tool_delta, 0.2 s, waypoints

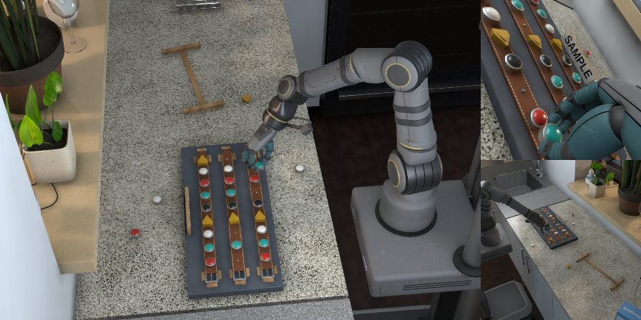R 8 1418 1348, 0 100 1, -86 0 -51, 18, tips 13 24 104, 20 54 105, 5 54 105. Base. Camera 1481, -2 72 69, 100 3 0

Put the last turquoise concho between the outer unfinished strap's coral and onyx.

R543533507500501493485t501513497i499494498m500495497 B500500500
